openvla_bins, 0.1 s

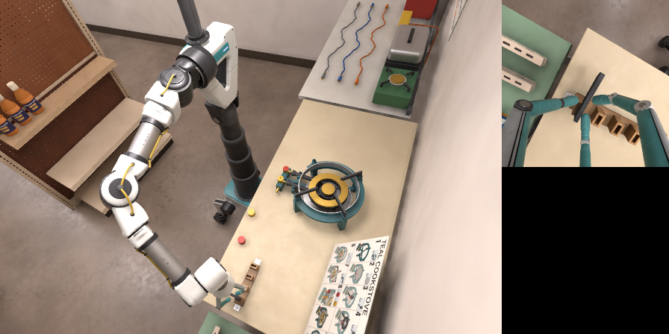R -73 478 1094, 14 56 82, 45 -77 45, 26, tips 0 -20 200, 17 9 199, -17 10 199. Base. Camera 1222, -14 -56 -82

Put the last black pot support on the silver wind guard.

128 128 129 128 128 128 27 128 130 128 126 127 128 130 127 128 128 128 128
